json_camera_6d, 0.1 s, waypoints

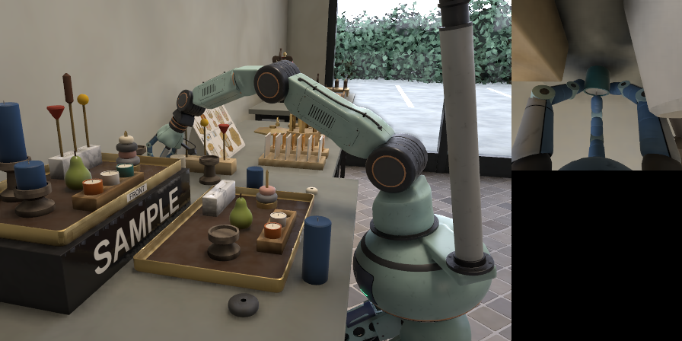R -347 -30 1436, -56 75 36, -60 -5 -80, 25, tips 0 -27 145, 19 16 145, -9 5 140. Base. Camera 428, 1 -96 -29
{"arm": {"position": [-0.347, -0.030, 1.436], "rotation": [0.579, 0.663, -0.475, -0.596, -0.053, -0.801], "gripper": 0.025, "thumb": [0.000, -0.027, 0.145], "index": [0.019, 0.016, 0.145], "middle": [-0.009, 0.005, 0.140]}, "base": [0.000, 0.000, 0.000]}

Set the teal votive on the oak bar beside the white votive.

{"arm": {"position": [-0.347, -0.049, 1.430], "rotation": [0.579, 0.663, -0.475, -0.596, -0.053, -0.801], "gripper": 0.014, "thumb": [0.000, -0.018, 0.142], "index": [0.015, 0.003, 0.142], "middle": [-0.012, 0.007, 0.143]}, "base": [-0.001, 0.000, 0.000]}
